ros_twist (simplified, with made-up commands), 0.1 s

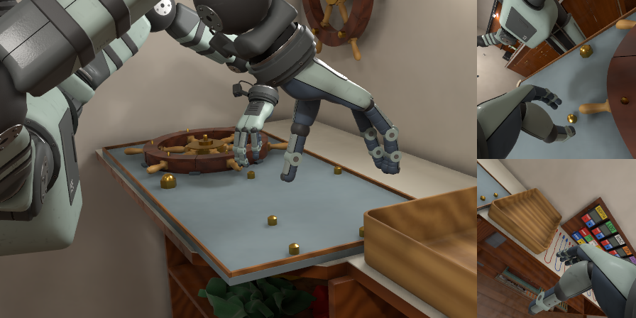R 442 -411 240, 0 1 -100, 100 7 0, 81, tips 13 -10 103, 18 89 104, 3 90 105, -11 90 102. L 452 304 57, -1 0 -100, 58 82 0, 43, tips 12 -12 105, 20 -67 105, 6 -67 106, -8 -34 55. Base. Camera 267 -1051 438, 11 96 -27, 99 -14 -7

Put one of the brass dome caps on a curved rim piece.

right_twist: {linear: {x: 0.000, y: 0.000, z: 0.000}, angular: {x: 0.00, y: 0.00, z: 0.00}}
right_gripper: {position: 0.081}
right_thumb: {thumb_x: 0.000, thumb_y: 0.000, thumb_z: 0.000}
right_index: {index_x: 0.000, index_y: 0.000, index_z: 0.000}
right_middle: {middle_x: 0.000, middle_y: 0.000, middle_z: 0.000}
right_ring: {ring_x: 0.000, ring_y: 0.000, ring_z: 0.000}
left_twist: {linear: {x: 0.004, y: 0.003, z: -0.018}, angular: {x: 0.00, y: 0.00, z: 0.00}}
left_gripper: {position: 0.043}
left_thumb: {thumb_x: 0.000, thumb_y: 0.000, thumb_z: 0.000}
left_index: {index_x: 0.000, index_y: 0.000, index_z: 0.000}
left_middle: {middle_x: 0.000, middle_y: 0.000, middle_z: 0.000}
left_ring: {ring_x: 0.000, ring_y: 0.000, ring_z: 0.000}
cmd_vel: {linear: {x: 0.000, y: 0.000}, angular: {z: 0.00}}
